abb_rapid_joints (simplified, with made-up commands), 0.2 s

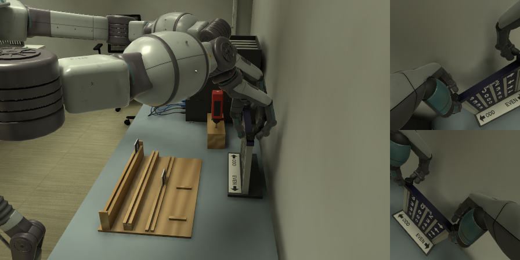R joints 109 18 -93 75 60 -60 51, 899 69 1012, 0 -2 -100, 97 25 0, 27, tips 21 34 153, 30 82 155, 5 82 155. L joints 94 45 -70 82 55 -65 38, 903 284 1010, 0 0 -100, -100 1 0, 27, tips 22 -34 153, 30 -82 154, 5 -82 155. Torso joints 490. Base. Camera 808 -720 1433, -7 88 -47, 100 8 0
T_ROB_R: MoveAbsJ [109.0,18.0,-93.5,74.7,60.3,-59.9,50.6], v10, fine, tool0;
T_ROB_R: g_MoveTo 27.3;
T_ROB_R: Set_thumb [21.3,34.3,153.2];
T_ROB_R: Set_index [30.0,82.2,154.5];
T_ROB_R: Set_middle [5.3,81.8,154.8];
T_ROB_L: MoveAbsJ [94.4,45.1,-70.5,82.2,55.4,-64.9,37.7], v10, fine, tool0;
T_ROB_L: g_MoveTo 27.5;
T_ROB_L: Set_thumb [21.7,-34.4,153.1];
T_ROB_L: Set_index [29.9,-82.3,154.4];
T_ROB_L: Set_middle [5.3,-82.1,154.5];
Set_torso [489.7];
Set_base [0.0,0.0,0.0];

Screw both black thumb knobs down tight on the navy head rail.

T_ROB_R: MoveAbsJ [108.3,19.9,-91.9,72.6,71.9,-52.0,27.1], v50, fine, tool0;
T_ROB_R: g_MoveTo 27.4;
T_ROB_R: Set_thumb [20.6,34.0,153.3];
T_ROB_R: Set_index [30.0,81.4,154.4];
T_ROB_R: Set_middle [5.4,81.8,154.8];
T_ROB_L: MoveAbsJ [94.8,42.9,-70.9,83.5,45.8,-74.5,57.5], v50, fine, tool0;
T_ROB_L: g_MoveTo 27.4;
T_ROB_L: Set_thumb [21.6,-34.4,153.1];
T_ROB_L: Set_index [29.8,-82.4,154.4];
T_ROB_L: Set_middle [5.4,-82.2,154.5];
Set_torso [488.8];
Set_base [0.1,0.0,0.0];
